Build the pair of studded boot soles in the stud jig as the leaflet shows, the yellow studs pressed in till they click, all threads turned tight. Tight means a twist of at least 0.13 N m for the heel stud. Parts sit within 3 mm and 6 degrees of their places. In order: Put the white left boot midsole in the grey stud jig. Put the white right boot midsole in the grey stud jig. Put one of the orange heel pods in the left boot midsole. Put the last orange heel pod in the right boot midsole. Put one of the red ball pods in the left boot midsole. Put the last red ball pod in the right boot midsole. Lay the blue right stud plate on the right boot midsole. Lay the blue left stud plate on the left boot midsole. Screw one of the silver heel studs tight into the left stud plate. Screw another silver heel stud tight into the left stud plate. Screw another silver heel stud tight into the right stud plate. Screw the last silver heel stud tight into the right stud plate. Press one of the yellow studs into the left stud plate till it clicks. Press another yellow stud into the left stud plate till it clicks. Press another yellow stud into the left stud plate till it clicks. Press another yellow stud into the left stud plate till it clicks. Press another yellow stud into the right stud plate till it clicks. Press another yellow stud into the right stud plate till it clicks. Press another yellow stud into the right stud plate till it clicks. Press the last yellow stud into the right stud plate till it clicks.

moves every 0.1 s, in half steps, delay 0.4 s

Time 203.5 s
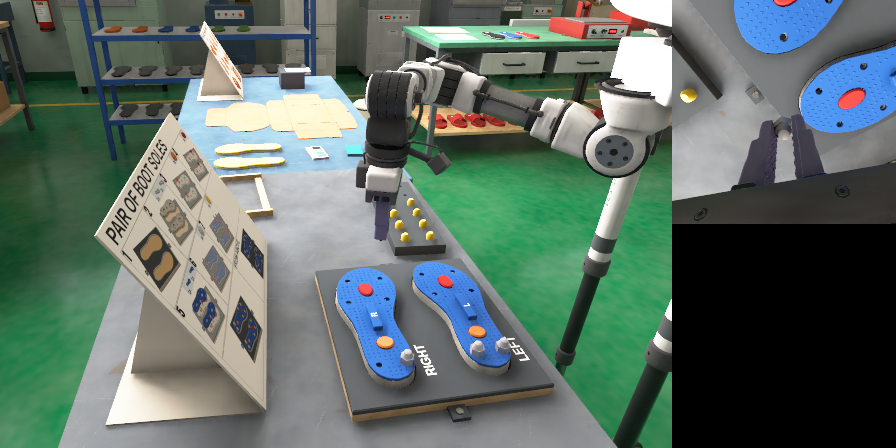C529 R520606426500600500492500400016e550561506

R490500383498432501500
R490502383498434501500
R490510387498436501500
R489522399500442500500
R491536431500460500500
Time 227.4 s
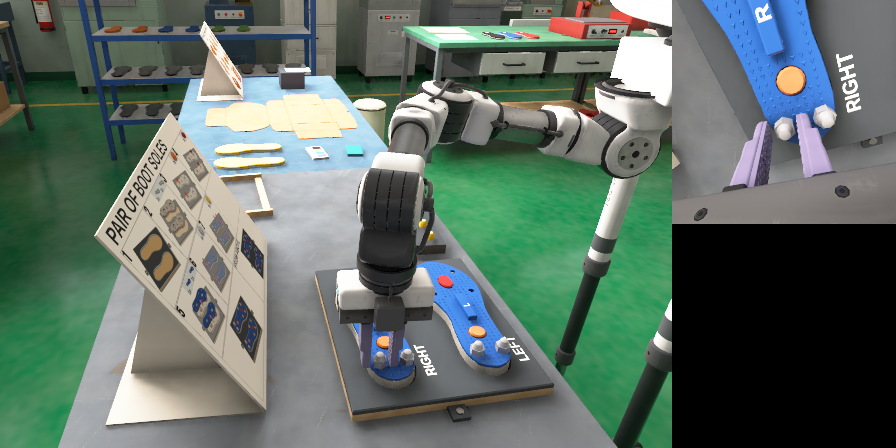C529 R515620371500600500599500512025e544560457

R500500500500376500500
R500500500501376502500
R500500500500376500500
R500500500500376500500
R500502500500376500500
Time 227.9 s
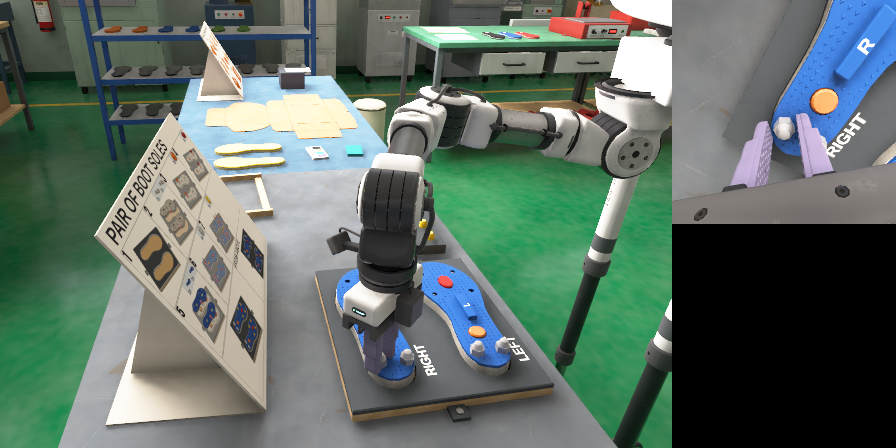C529 R515620371500600500540500592025e544563457

R500502500500376500500
R500500500500376500500
R500500500500376500500
R500500500500376500500
R500500500500376500500e498514501
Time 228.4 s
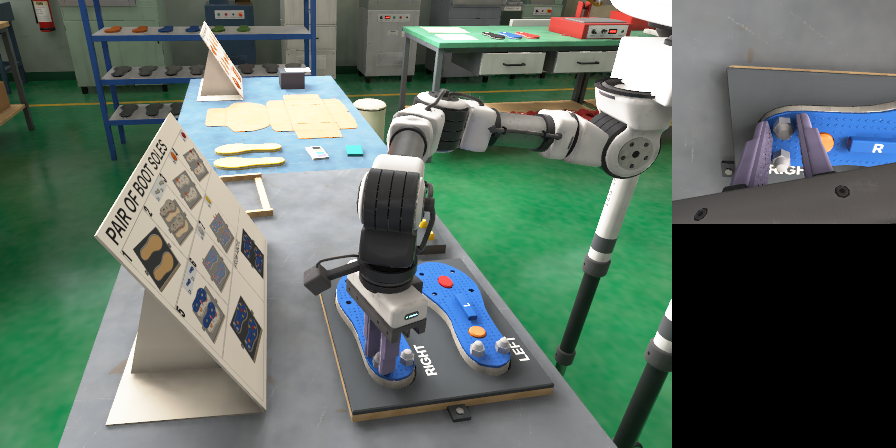C529 R515620371500600500429500570025e543565457

R500500500500376500500
R500500500500376500500
R500498500500376500500
R500500500500376500500
R500502500502376499500
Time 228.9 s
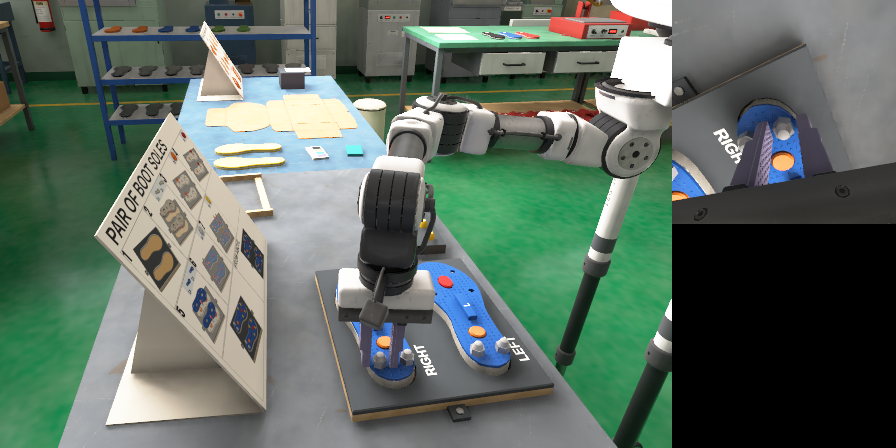C529 R516620371500600500405500470025e543567457

R500502500502376499500
R500500500500376500500
R500500500500376500500
R500500500500384500475
R500500500500424500500
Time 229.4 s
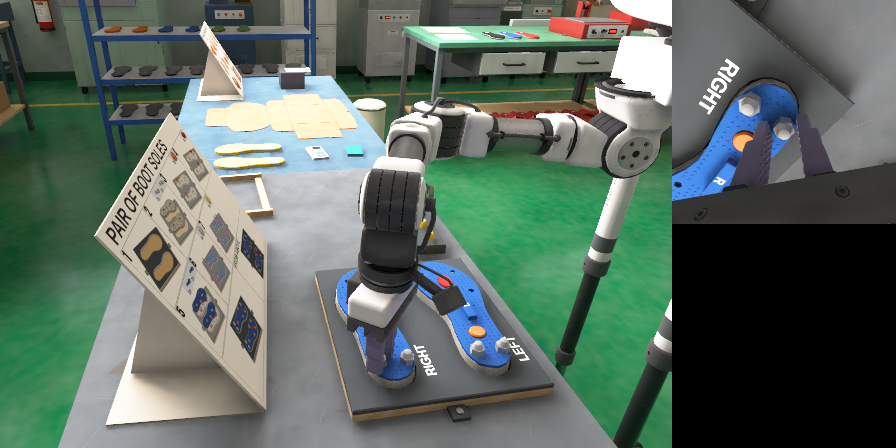C529 R515620371500600500483500401025e543568456

R500500500500468500500
hold
hold
hold
hold
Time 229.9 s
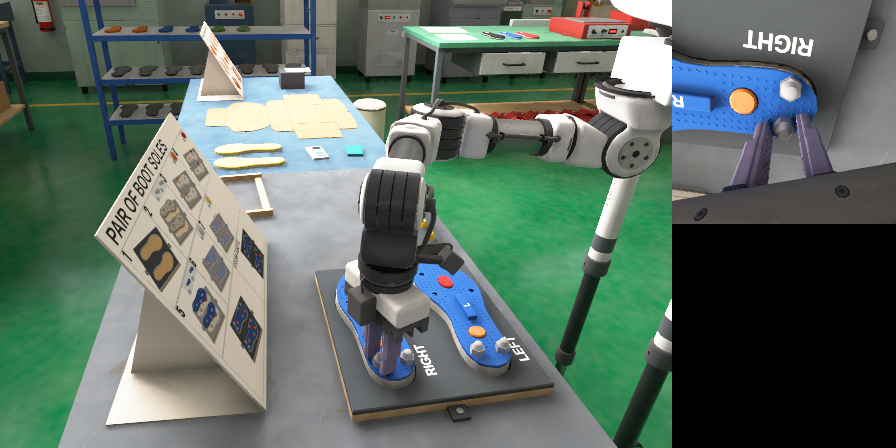C529 R515620371500600500556500417024e543568457

hold
R500500500500548500500
R500500500500594500500
R500500500500616500500
R500500500500618500500e500504500
R500500500500618500500
R500500500500618500500
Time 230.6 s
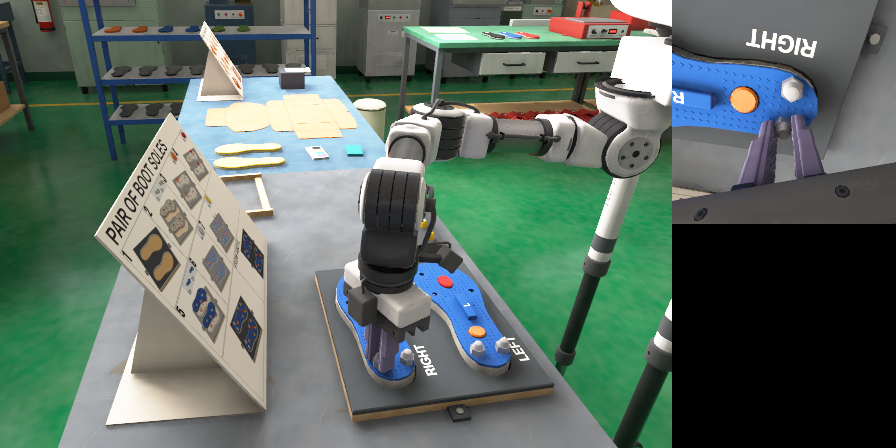C529 R516620371500600500539500408016e543568457

R500500500500618500500
R500500500500620500500
R500500500500620500500
R500500500500618500500
R500500500500618500500
